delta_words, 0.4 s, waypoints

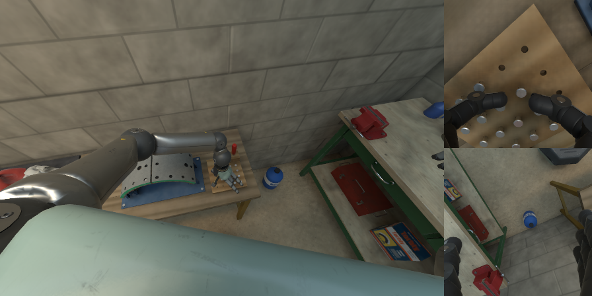R 536 292 142, 0 100 0, -98 0 17, 126, tips 0 -75 145, 23 74 147, 0 74 147, -23 74 147. L 1 816 344, 1 100 0, -85 1 52, 21, tips 0 20 129, 23 -103 129, 0 -18 131, -23 -103 129. Base. Head 10 56. Camera 1651, 0 83 56, 100 0 0

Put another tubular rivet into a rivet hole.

R left 1 up 1 L down 6 tipaway 0t500500500i500500500m500500500r500500500 B500500500 E499500
